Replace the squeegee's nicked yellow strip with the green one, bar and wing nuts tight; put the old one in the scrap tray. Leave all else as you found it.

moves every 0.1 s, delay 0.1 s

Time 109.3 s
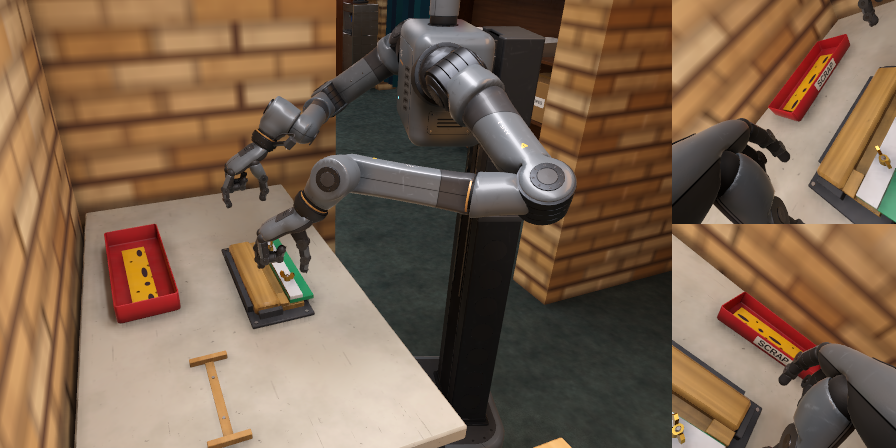C528 R447638545500600500407500463046t517504622i527589624m506544575r487540567e496601641 L476637469500600500600500497046t517496624i527411625m506457574r487460567e589591454

hold
hold
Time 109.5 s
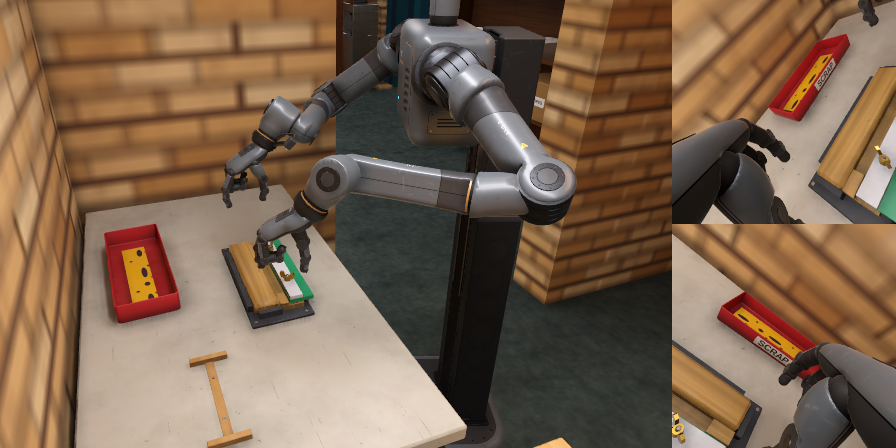C528 R447638545500600500407500463046t517504622i527589624m506544575r487540567e496601641 L476637469500600500600500497046t517496624i527411625m506457574r487460567e589591454

done
